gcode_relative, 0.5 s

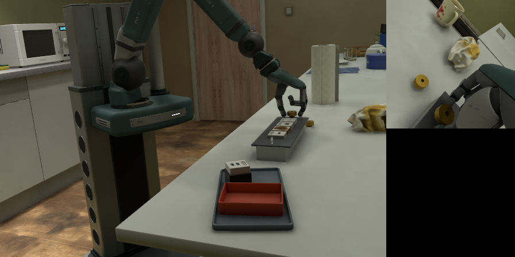R 451 330 59, 0 0 -100, 78 62 0, 19, tips 14 23 124, 16 70 125, 7 44 72. Base. Camera 1216 -565 318, -80 55 -24, 58 81 -8

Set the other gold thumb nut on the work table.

G91 G1 X0.0 Y0.0 Z0.0 A0.0 B0.0 C0.0 S11.8
M100 (thumb) 0.1 3.5 0.1
M100 (index) 0.3 -6.1 0.1
